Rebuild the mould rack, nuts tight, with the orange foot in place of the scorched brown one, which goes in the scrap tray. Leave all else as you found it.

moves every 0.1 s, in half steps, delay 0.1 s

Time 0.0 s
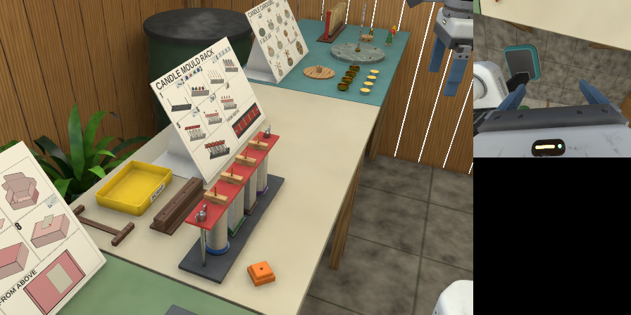C534 R599587446500600501514499599110e604504356

hold
B502500495
B507500483
B514500464
R499500501 B521499444
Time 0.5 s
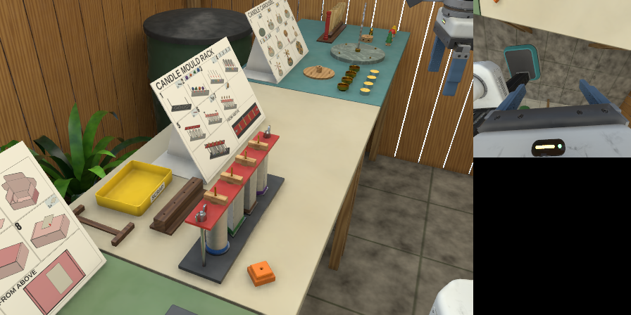C534 R599587447500600501516499599110e601504357

B526499426
R501500501 B529499413
B530498403
B529498400
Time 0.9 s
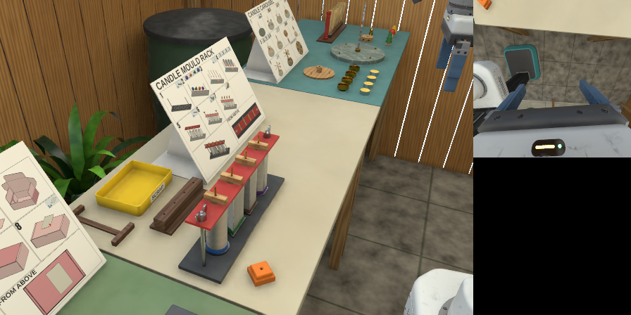C534 R605587452500600501531499595110e593504363

R501500498 B526498403
B522496413
B517496429
R498502504 B508497452
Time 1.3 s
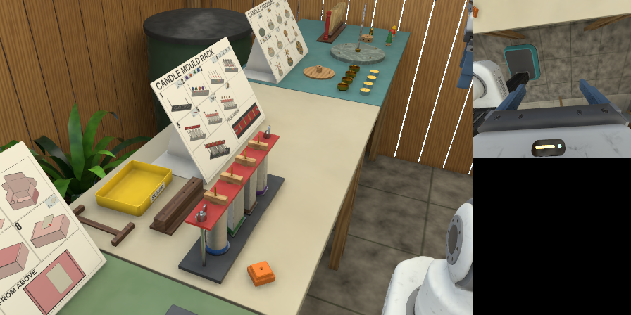C534 R616588454500600501547500588110e589504368

hold
R501500498
hold
hold
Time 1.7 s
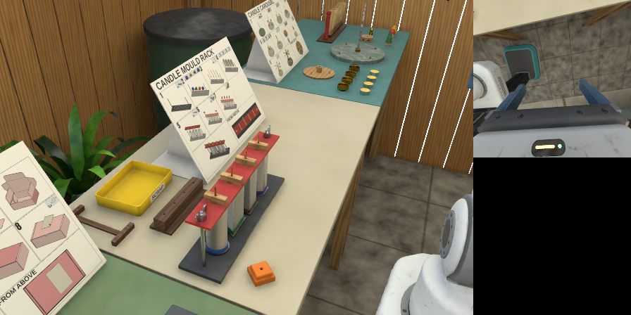C534 R619588453500600501551499586110e589504368

R499498497
hold
hold
hold
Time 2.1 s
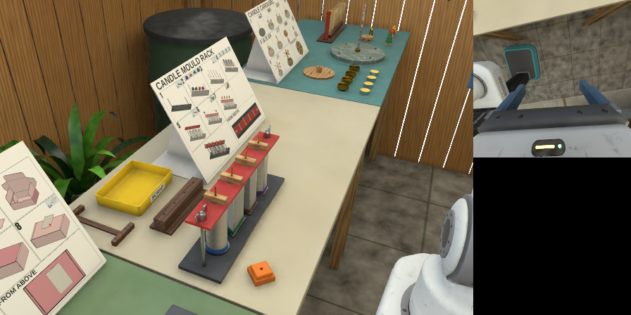C534 R620588452500600501551499586110e589504368

hold
R496502500500500500460 B500500500
R468508504500500500460
R436516508500498500460
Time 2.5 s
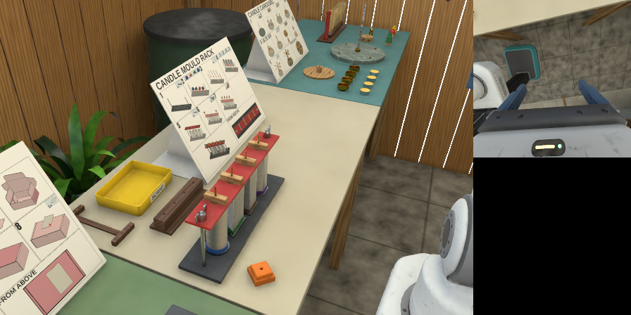C534 R617588453500600501551499586098e589504368

R410522512500496500460
R399526514500496500460
R394528514500498500460
R392530516500498500460
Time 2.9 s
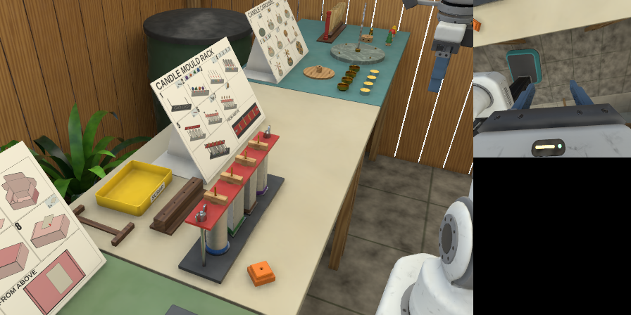C534 R596594456501600501549499587062e585504369

R392528516499496502500
R394528516499496502500
R394528514502496501500
R392528514
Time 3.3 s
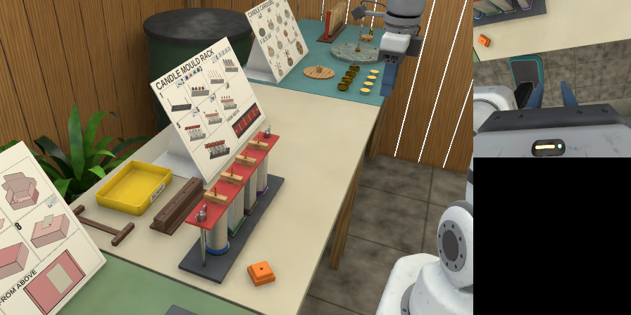C534 R573600459501600500546499589031e580505374

R392528514499496502500
R394528516499496502500
R393528518
R392528516502498501500
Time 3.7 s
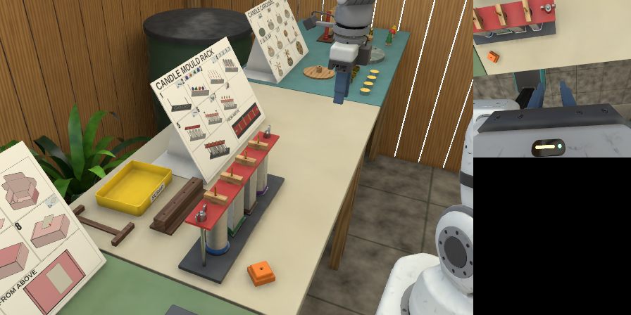C534 R549606462501600500545500590031e573508382

R394530516499496502500
R394530516499496502500
R394528516500496500500
R396526515
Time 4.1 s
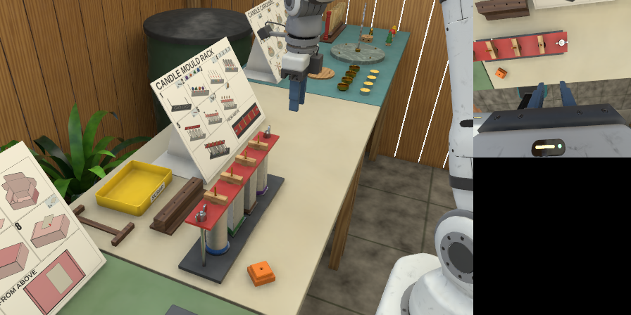C534 R526612466501600500542500591031e562513391

R410524512501498503500
R433518511501498503500
R464508504
R488502502
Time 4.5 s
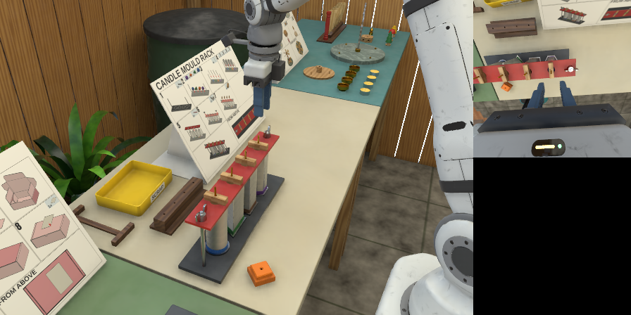C534 R511616468500600500541500591031e554518396

hold
R502500501
R500506500
R500528500
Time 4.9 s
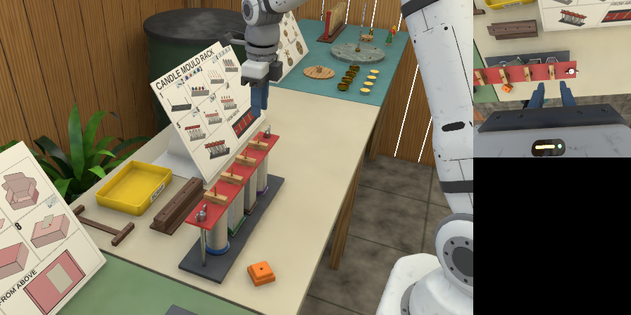C534 R511617468500600500541500591031e554518396

R500554500
R500576500
R500584500
R501574498
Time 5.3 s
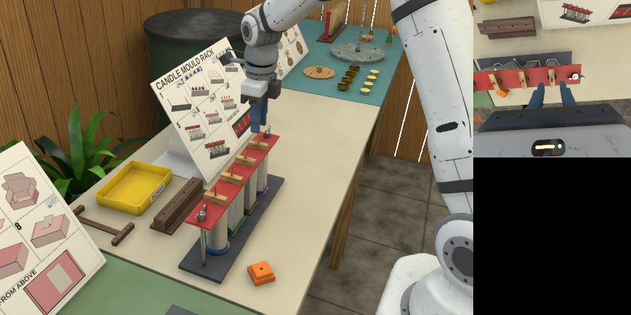C534 R511632468500600500541500591031e551522401

R500554500
R501530498
R502514501
hold
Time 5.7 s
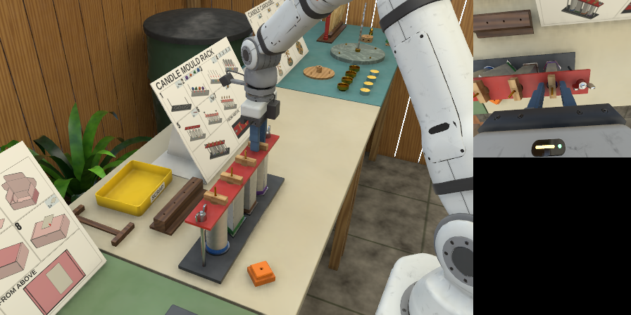C534 R511640468500600500541500591031e550525404

R500500500
R498498499500500500469
hold
R500500500
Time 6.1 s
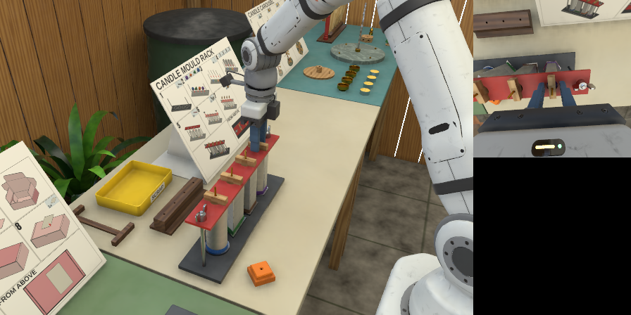C534 R511640468500600500541500591021e550525404

hold
hold
hold
hold
hold
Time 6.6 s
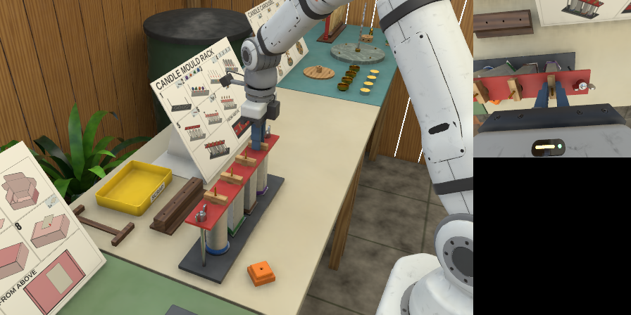C534 R511640468500600500541500591014e550525404

R500474500
R500448500
R501438498
R502450501
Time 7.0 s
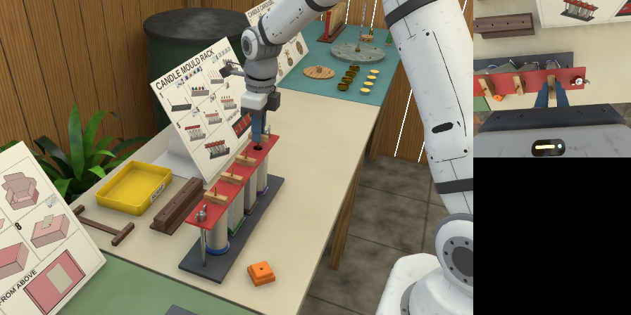C534 R511631468500600500541500591014e552522401

R499472502
R500490500
hold
hold
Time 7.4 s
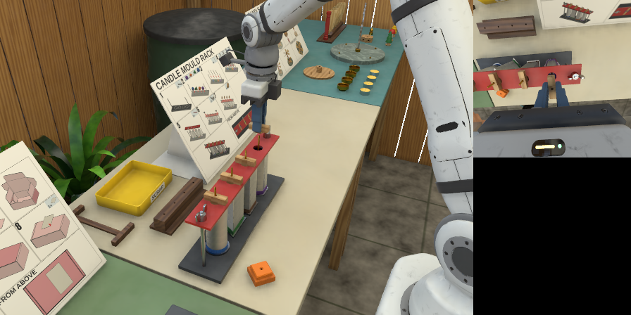C534 R511627468500600500541500591014e552521399

R507488514
R516478530
R531488556
R541506578
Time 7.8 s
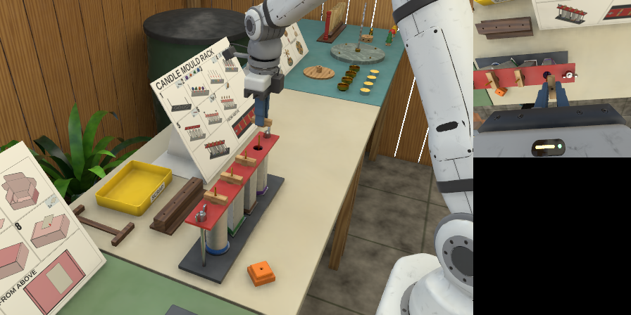C534 R515624474500600500541500591014e554522402

R546526588
R544540586
R540556575
R534572564
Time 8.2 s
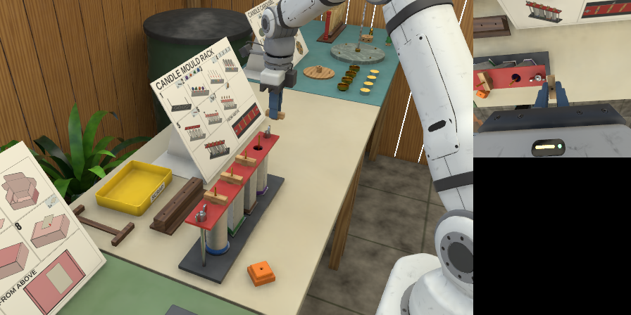C534 R524632492500600500541500591014e556532416

R526588552
R521596539
R514600528
R509602519
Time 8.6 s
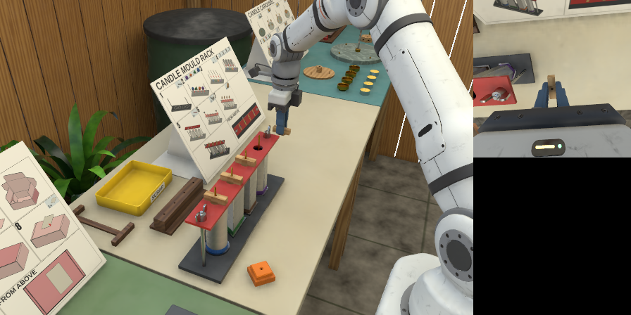C534 R529653502500600500541500591014e556545427

R505600509
R502592505
R501568503
R500542500
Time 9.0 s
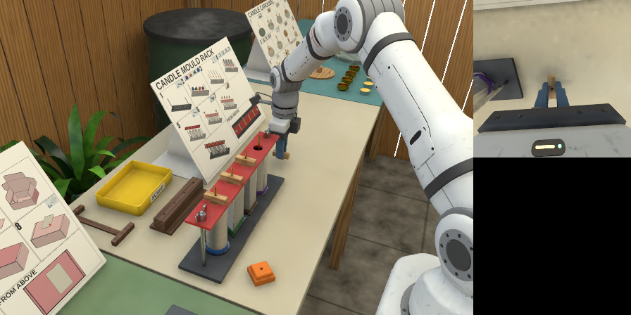C534 R530672503500600500541500591014e554557434

R501518498
hold
hold
R501504498498500499515
R501504498498500499511
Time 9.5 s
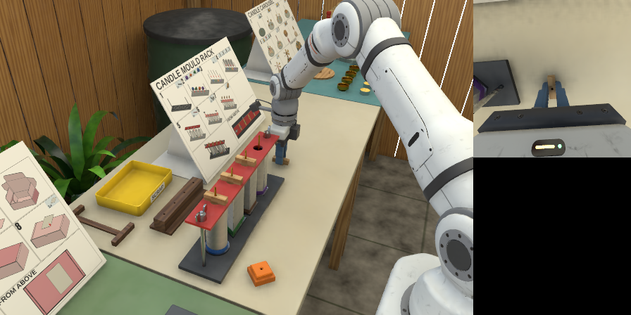C534 R530674503500600500541500591014e554558434

hold
R500500500
hold
hold
